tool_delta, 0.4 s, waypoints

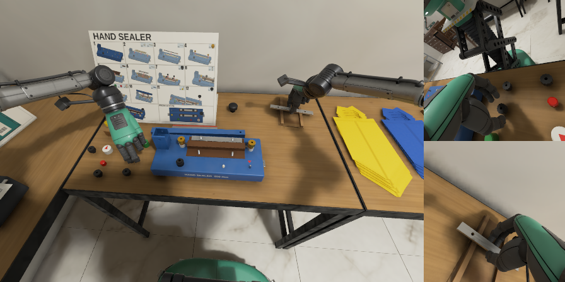R 302 470 523, 0 100 1, 20 -1 98, 13, tips 15 34 124, 24 62 125, 6 62 126, -10 40 63, -21 40 57. L -253 455 312, 0 100 0, -49 0 87, 33, tips 16 -22 125, 24 -71 125, 7 -70 125, -10 -40 66, -21 -39 60. Base. Head 4 43. Camera 495, -1 79 62, 100 1 0

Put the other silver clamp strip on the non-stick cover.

R499500483500500500487t501515495i499493498m499492497r500500495l500500497 L500500500500500500501t500500500i500500500r500500500l500500500 B500500500
